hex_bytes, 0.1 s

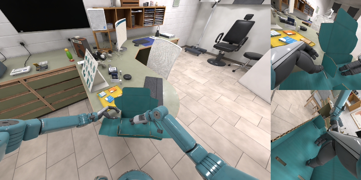R 23 609 294, -2 97 25, -100 -2 1, 70, tips 15 4 125, 21 89 125, 4 89 125. L -136 589 351, 89 45 -8, -9 -1 -100, 35, tips 15 -21 124, 21 -71 125, 4 -70 125. Base. Camera 1377, 0 70 72, 100 0 0

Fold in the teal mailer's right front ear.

8008008008008008006B18008008008008008008008008007C48C37167FE83A7FBA81800800800800800800800800800800800800
